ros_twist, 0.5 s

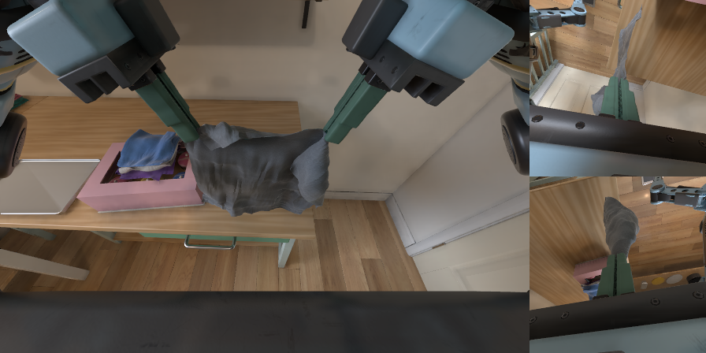R 370 -88 303, -1 30 -95, -100 -1 1, 1. L 373 96 303, -2 -30 -95, 100 2 -2, 2. Base. Head 0 52. Camera 190 0 440, 62 0 -79, 0 -100 0

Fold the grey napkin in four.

right_twist: {linear: {x: -0.004, y: 0.000, z: -0.048}, angular: {x: 0.00, y: -0.02, z: 0.00}}
right_gripper: {position: 0.000}
left_twist: {linear: {x: -0.004, y: 0.000, z: -0.047}, angular: {x: 0.00, y: -0.02, z: -0.02}}
left_gripper: {position: 0.000}
cmd_vel: {linear: {x: 0.000, y: 0.000}, angular: {z: 0.000}}
head: {pan: 0.00, tilt: 0.00}
